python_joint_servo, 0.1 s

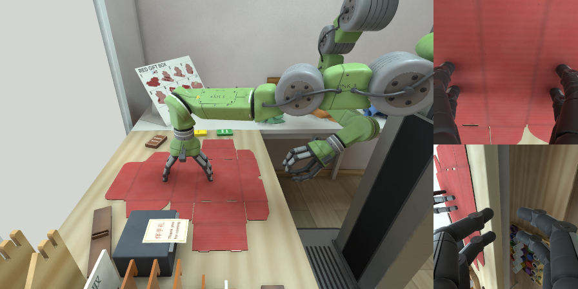R joints -90 -56 42 101 -16 -107 -55, 274 -41 787, 77 0 -64, -64 -1 -77, 30, tips 18 -23 146, 18 23 146, -18 23 146, -18 -23 146. L joints -21 44 24 15 31 -100 -128, 628 -12 795, 0 0 -100, 100 0 0, 126, tips 19 74 147, 18 -75 146, -18 -75 146, -18 74 147. Torso joints 679. Base. Camera 528 568 1258, 0 -86 -51, -100 0 -1
right.servo_j([-1.565, -0.983, 0.737, 1.766, -0.286, -1.859, -0.953])
right.gripper.move(0.030)
right.move_thumb(0.018, -0.023, 0.146)
right.move_index(0.018, 0.023, 0.146)
right.move_middle(-0.018, 0.023, 0.146)
right.move_ring(-0.018, -0.023, 0.146)
left.servo_j([-0.363, 0.771, 0.422, 0.266, 0.545, -1.753, -2.236])
left.gripper.move(0.126)
left.move_thumb(0.019, 0.074, 0.147)
left.move_index(0.018, -0.075, 0.146)
left.move_middle(-0.018, -0.075, 0.146)
left.move_ring(-0.018, 0.074, 0.147)
torso.move(0.679)
base.move(0.000, 0.000, 0.000)

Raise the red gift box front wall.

right.servo_j([-1.554, -0.981, 0.737, 1.766, -0.290, -1.850, -0.965])
right.move_index(0.018, 0.023, 0.147)
right.move_middle(-0.018, 0.023, 0.147)
right.move_ring(-0.018, -0.023, 0.147)
left.servo_j([-0.361, 0.786, 0.394, 0.260, 0.544, -1.740, -2.244])
left.move_thumb(0.018, 0.074, 0.147)
left.move_index(0.018, -0.072, 0.147)
left.move_middle(-0.018, -0.073, 0.147)
